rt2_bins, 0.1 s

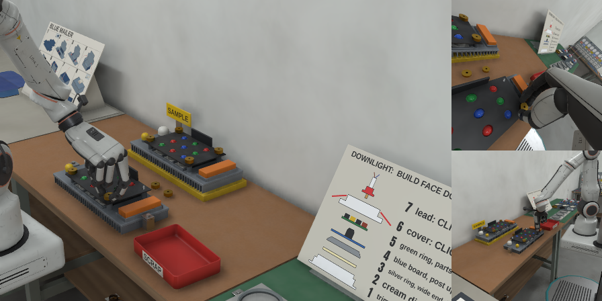R 413 53 84, 1 -1 -100, 40 -92 1, 17, tips 22 46 176, 33 83 178, 9 85 178, -15 61 80, -31 60 72. Base. Camera -459 -1275 909, 64 65 -41, 72 -69 1

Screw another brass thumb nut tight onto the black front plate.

0 128 128 128 128 128 128 252 128 128 128 128 128 128 128 128 128 128 128 128 128 128 128 128 128 128
